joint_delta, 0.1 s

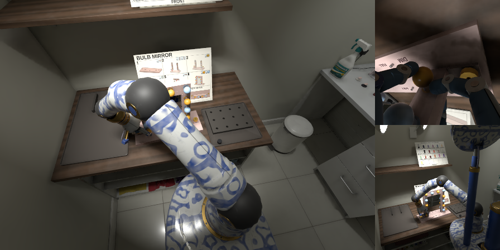R joints -39 50 6 84 -31 60 22, 488 275 63, 14 -38 -91, 77 62 -14, 36, tips 0 -37 146, -3 -2 132, -30 24 146. Torso joints 583. Base. Head -10 55. Camera 10 137 756, 56 -10 -82, -17 -99 0

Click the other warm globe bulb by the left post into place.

R498501502498498495498486t500517494i499499499m519483491 B500500500 E500500
